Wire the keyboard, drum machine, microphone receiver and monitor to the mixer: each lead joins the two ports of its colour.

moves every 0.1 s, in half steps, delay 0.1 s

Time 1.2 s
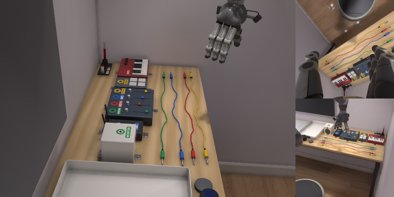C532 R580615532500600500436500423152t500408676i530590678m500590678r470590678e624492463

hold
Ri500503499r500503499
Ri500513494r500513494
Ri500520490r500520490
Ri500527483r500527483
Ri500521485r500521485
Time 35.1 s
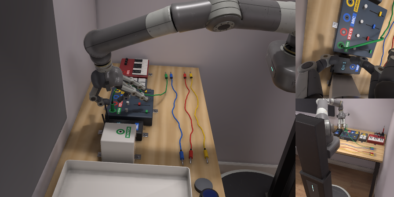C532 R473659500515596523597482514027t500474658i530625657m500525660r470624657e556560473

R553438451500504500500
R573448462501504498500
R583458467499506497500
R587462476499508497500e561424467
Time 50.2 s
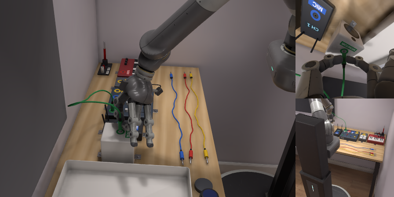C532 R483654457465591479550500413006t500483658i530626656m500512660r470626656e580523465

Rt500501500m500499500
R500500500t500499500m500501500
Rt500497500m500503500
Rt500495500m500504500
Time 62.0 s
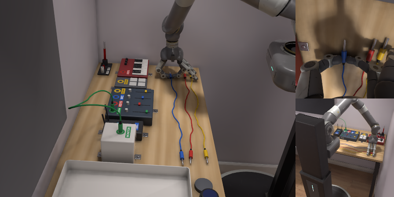C532 R536689605505600501600495502006t500482656i530620661m500511658r470620661e556547541

R500494500t500521487i500492506m500469477r500492506
R500488500t500521488i500492506r500492505
R500478500i500492505r500492505
R500466500i500492505r500492505
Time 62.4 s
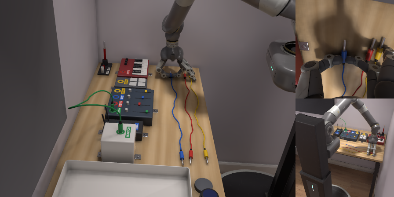C532 R536686605506600501600494502005t500483656i530611668m500511659r470608669e556545540

R500456500t500521487i500492505m500467475r500492505
R500452500i500492505r500492505
R500462500i500492505r500492504
R500474500
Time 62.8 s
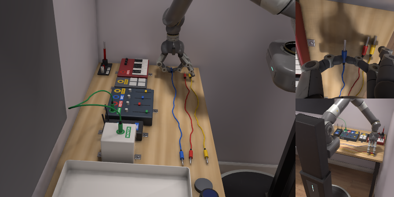C532 R536677605505600501600495502005t500483657i530603673m500511659r470600674e558539538

R502488501
Ri500499500r500498501
hold
hold
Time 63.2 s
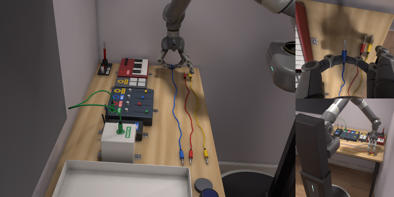C532 R536675605506600501600494502005t500483657i530598675m500511659r470595676e559538538

Ri500516490r500516491
Ri500520487r500521488
Ri500520486r500520487
Ri500515488r500518486
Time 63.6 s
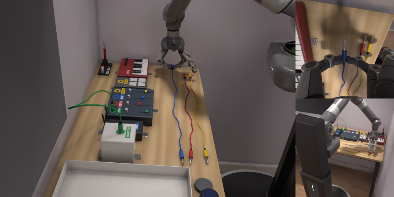C532 R536675605506600500600494502005t500483657i530616663m500511659r470614666e559538538

Ri500510492
hold
hold
hold
hold
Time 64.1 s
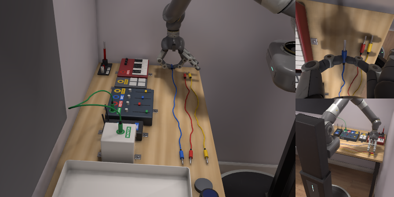C532 R536675605506600500600494502005t500483657i530626655m500511659r470626656e559538538

R490478490494502499500
R479452480489508499500
R471434473485512499500
R464426465480512499500
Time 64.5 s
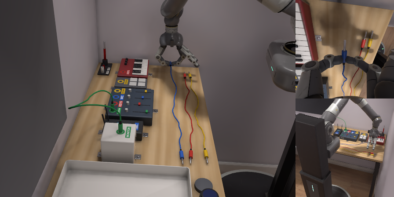C532 R532666601506600493600494497005t500483657i530626655m500511659r470626656e561534537

R457428457478516499500
R449438448473518499500
R443454440470518500500
R440468438470520502500
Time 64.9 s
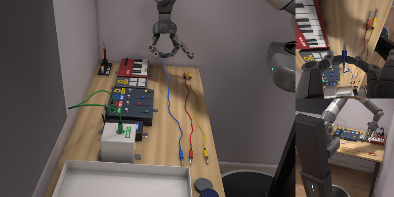C532 R521652589504597475599492485005t500483657i530626655m500511659r470626656e564530539

R439480436469520504500
R440488434470520505500
R439494431469520506500
R438498429470520509500
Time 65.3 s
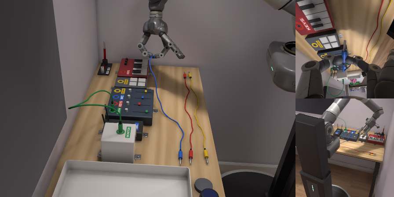C532 R508649574496589454595490472005t500483657i530626655m500511659r470626656e564532543

R437500430470520509500
R437500430469520511500
R437506430473520513500
R438512433476518512500
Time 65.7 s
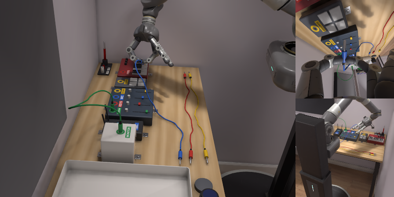C532 R494649558482577438591489460005t500483657i530626655m500511659r470626656e563536547

R441518437479514509500
R442526442484512509500
R448534449489508508500
R450538453493506505500
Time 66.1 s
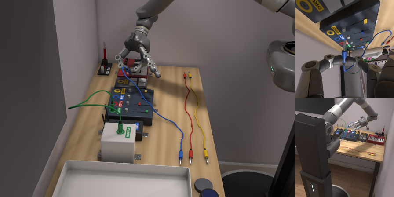C532 R481654545472567431588489454005t500483657i530626655m500511659r470626656e560543547

R453540457495506504500
R455540460495504504500
R466532470496504503500
R475522480
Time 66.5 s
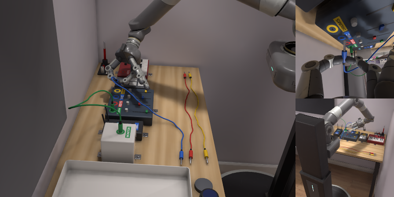C532 R471662536469564430587489452005t500483657i530626655m500511659r470626656e555552545

R486510488499502502500
R496504495
hold
R500500500
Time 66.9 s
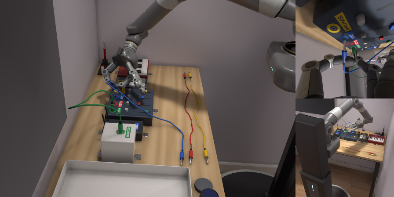C532 R469664535468564430586489451005t500483657i530626655m500511659r470626656e555554545

hold
hold
R493506487489502508500
R487512477480504512500
R488516480485502508500
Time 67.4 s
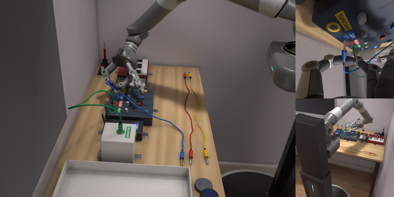C532 R468664533465559427586490451005t500483657i530626655m500511659r470626656e555558548

R491516484
R495514488
R497512496
R502510501
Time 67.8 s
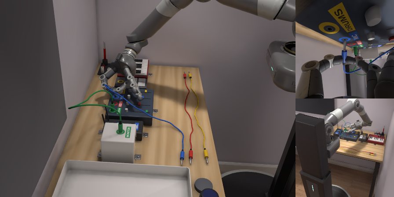C532 R466667530463554424586490451005t500483657i530626655m500511659r470626656e554562548

R504510502
R503504504
R505502507
R507500513504500497500
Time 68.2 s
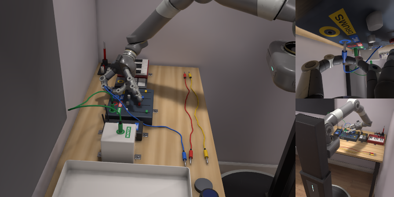C532 R466668530463554425586490451005t500483657i530626655m500511659r470626656e554562548

R508498515510500494500
R511500517520498492500
R515500519529498488500
R517500523534498487500
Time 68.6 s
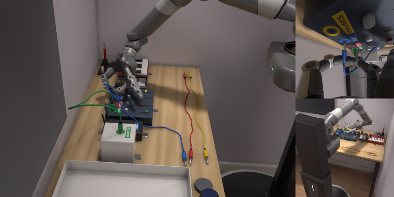C532 R468668532467563430587491451005t500483657i530626655m500512660r470626656e553555542

R517502523536498488500
R515504519537498486500
R511506513537498486500
R506508506535500489500
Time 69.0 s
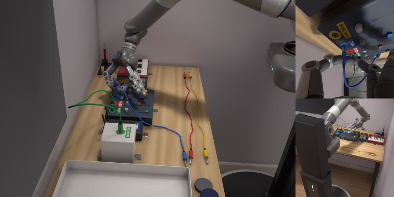C532 R471668537474582449587496450006t500483658i530626655m500512661r470626656e552547529

R504510502531500489500
R500510500520500492500
R499514502
hold
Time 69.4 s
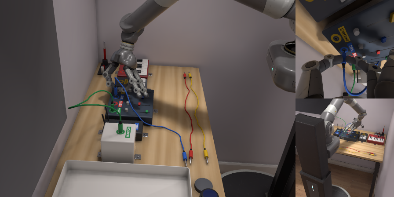C532 R472670537479591465587500450006t500483658i530626655m500512661r470626656e551546520

hold
hold
hold
R500502500t500512493m500481488
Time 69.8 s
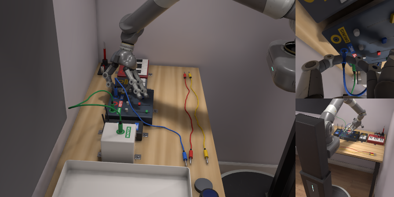C532 R472670537479591465587500450006t500483658i530626655m500512661r470626656e551546520

R500498500501500498500t500500499m500499500
R498498499504498493500t500498500m500501500
R496498498508498489500t500497500m500503500
R494496494513496484500t500496500m500504500
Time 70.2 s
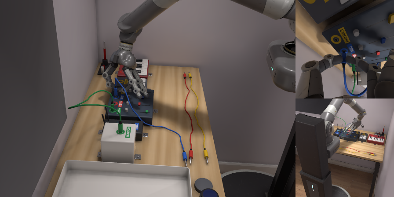C532 R472670537484593467587497451009t500481658i530626655m500513661r470626656e551548518

R496494491515496481500t500492500m500509499
R495496493512498482500t500494500i500499501m500510499r500499501
R496496495510498485500t500497500m500507499
Rm500502500
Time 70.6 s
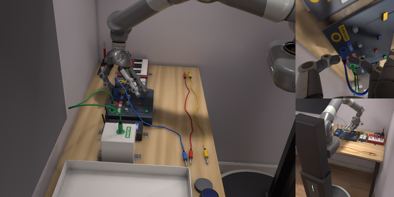C532 R471669536498597476587490452025t500475658i530626656m500523660r470625656e549553513

Rt500501500i500499501
hold
hold
Rt500504500m500496500
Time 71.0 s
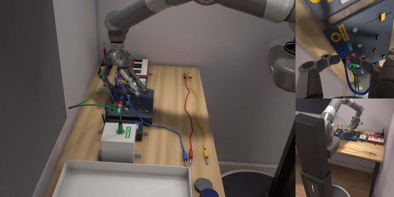C532 R471669536498597477587490453024t500476658i530625657m500523660r470625657e549553513

Rt500505500m500495500
Rm500495500
Rt500504500m500495500
Rt500503500m500495500
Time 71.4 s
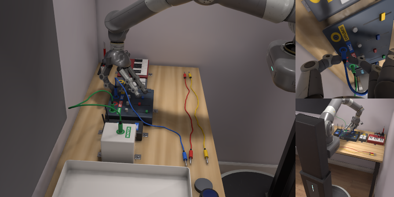C532 R471669536498597477587490453014t500480658i530625657m500517660r470625657e549553513

Rt500503500m500495500
Rt500502498i500499501m500494497r500499501
Rt500510493i500496503m500481488r500494505
Rt500518488i500493506m500471478r500493506
Rt500520486i500493506m500469476r500492506
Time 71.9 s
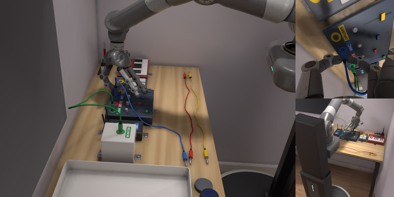C532 R471669536498597477587490453008t500482657i530622659m500513659r470622659e549553513

Rt500522486i500492506m500468476r500492506
R504504497i500492506r500492506
R506508497i500492506r500492505
R508514498499500497500i500492505r500492505
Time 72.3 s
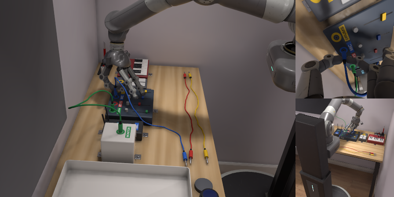C532 R471669536498597477587491452007t500482657i530613667m500513659r470612667e549553512

R508520498r500492505
R508524498r500492505
R509526496498500495500i500495503r500492505
R509530496498498492500i500493503r500493504
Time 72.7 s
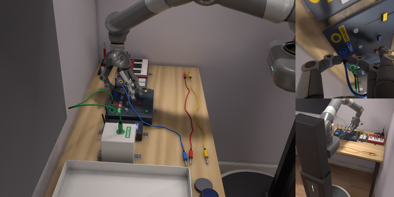C532 R471671536498597477587491452007t500482657i530605671m500513659r470602673e548555513

R511528497495498493500
R511528497i500496502m500467476r500498501
R512532495498500495500i500496502r500499500
R512534495
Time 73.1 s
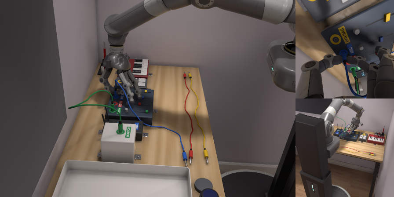C532 R471673536499597476588489453008t500482656i530598675m500513658r470597676e548557514

R512532495
R511522497m500467477r500498500
R509512496497500496500
hold
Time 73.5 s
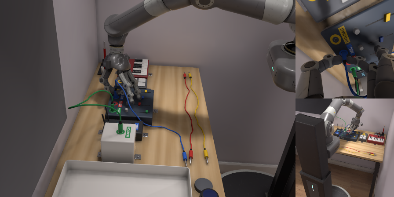C532 R471673536500597476588489453008t500482656i530595676m500513658r470595676e548557514

R508512498
hold
hold
R504506497t500512494m500482490
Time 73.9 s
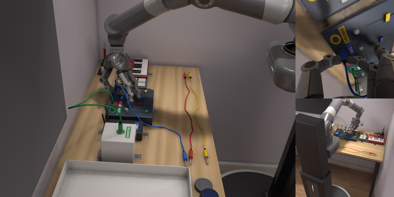C532 R471673536499597476588489453008t500482657i530595676m500513659r470594676e548557514

R501498498t500501500m500499500
R501498498t500498500m500501500
R500498500t500497499m500502499
Rt500496499m500502499
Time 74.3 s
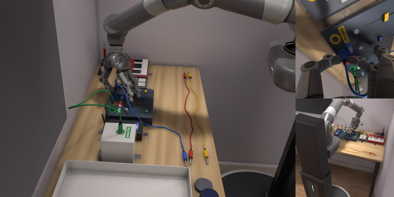C532 R471672536501597475587487453013t500479657i530595676m500515659r470594676e548557514

Rt500492500i500508496m500508500r500509496
Rt500494501i500517491m500509501r500519490
Rt500497501i500522486m500507501r500517490
Ri500516489r500516490
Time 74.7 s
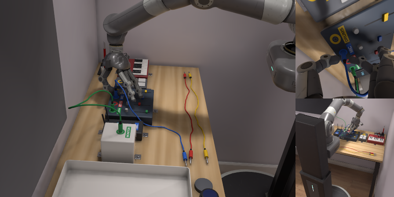C532 R471672536501597475587487453026t500474657i530611668m500523660r470610668e548557515

R502498501t500498500i500512490m500503500r500512491
R506484510t500489501i500508494m500511500r500510492
R513466523i500505496m500510501r500506495
R521448534t500492501i500502498r500504497
